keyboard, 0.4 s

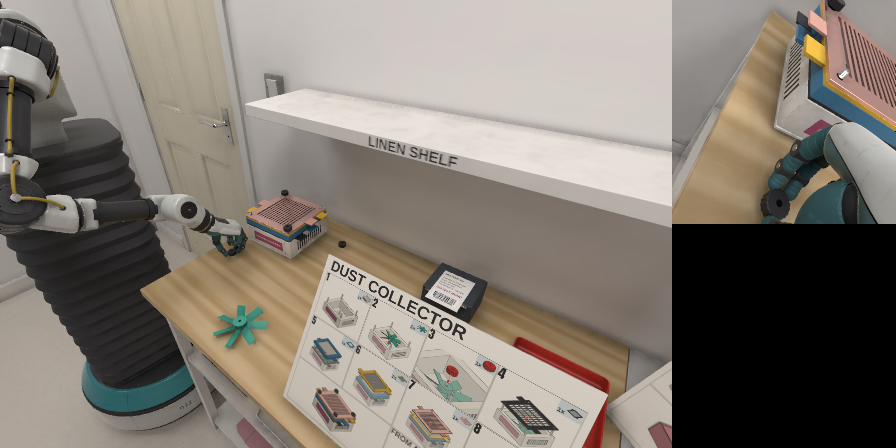R -326 628 809, 1 100 0, 76 -1 65, 21, tips 15 29 124, 24 64 125, 6 64 125, -10 43 56, -22 42 51. Base. Camera 647, -1 55 83, 100 1 0

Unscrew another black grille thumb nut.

> z6 thumb 0 -3 0 index 0 3 0 middle 0 3 0
